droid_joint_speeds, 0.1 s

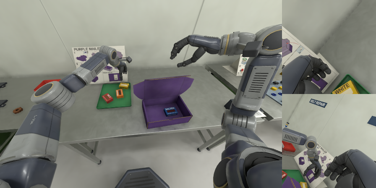R joints 48 72 -19 100 93 -90 -4, 468 -192 1160, 30 50 -81, 58 58 57, 26, tips 15 26 124, 21 68 125, 4 68 125, -13 69 122, -28 71 109. L joints 8 90 -75 39 70 -64 14, 728 61 932, 0 0 -100, -96 29 0, 70, tips 15 -5 124, 21 -90 125, 4 -89 125, -12 -90 122, -27 -91 108. Torso joints 468. Base. Head -6 45. Camera 116 -9 1332, 71 -7 -70, -10 -99 0

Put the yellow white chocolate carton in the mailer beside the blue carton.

[-0.01, 0.01, 0.00, -0.01, 0.00, 0.00, 0.00, 0.73, 0.000, 0.000, 0.000, 0.000, 0.000, 0.000, 0.000, 0.000, 0.000, 0.000, 0.000, 0.000, 0.000, 0.000, 0.000, -0.03, -0.22, -0.01, -0.11, -0.10, 0.21, -0.07, 0.27, 0.000, 0.000, 0.000, 0.000, 0.000, 0.000, 0.000, 0.000, 0.000, 0.000, 0.000, 0.000, 0.000, 0.000, 0.000, -0.002, 0.000, 0.000, 0.00, 0.00, 0.00]
